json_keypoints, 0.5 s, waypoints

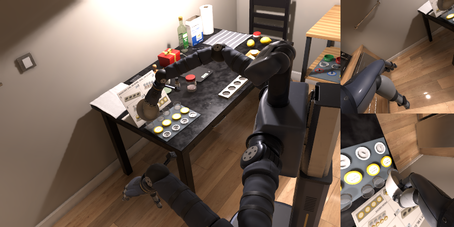R 722 -284 907, 40 -60 -70, 26 80 -54, 0, tips 15 40 124, 21 55 125, 5 51 125, -12 52 122, -27 58 109. L 431 400 1028, 0 0 -100, -99 17 0, 96, tips 15 12 123, 21 -106 124, 4 -106 125, -13 -107 122, -28 -104 102. Base. Camera -2 895 1875, 38 -69 -61, -92 -37 -15
{"right": {"points": [674.4, -212.5, 990.9, 719.9, -292.0, 912.7, 725.1, -276.0, 901.9], "thumb": [14.9, 40.1, 123.8], "index": [20.6, 55.5, 124.5], "middle": [5.3, 50.9, 125.3], "ring": [-12.1, 51.8, 122.3], "little": [-27.1, 58.1, 108.5]}, "left": {"points": [430.7, 399.9, 1148.0, 373.5, 409.7, 1028.0, 487.8, 389.9, 1028.0], "thumb": [15.1, 12.0, 123.1], "index": [21.1, -105.7, 124.2], "middle": [4.0, -106.2, 125.3], "ring": [-12.5, -106.9, 121.6], "little": [-28.1, -104.4, 102.2]}, "base": [0.0, 0.0, 0.000]}

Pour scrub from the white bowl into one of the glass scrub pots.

{"right": {"points": [672.4, -173.2, 966.8, 716.7, -274.9, 920.0, 725.2, -262.8, 906.0], "thumb": [11.8, 64.7, 112.0], "index": [20.3, 42.4, 119.5], "middle": [5.0, 42.1, 120.4], "ring": [-11.5, 47.2, 120.3], "little": [-28.0, 55.3, 107.6]}, "left": {"points": [430.1, 399.7, 1148.3, 373.0, 409.5, 1028.3, 487.3, 389.7, 1028.4]}}
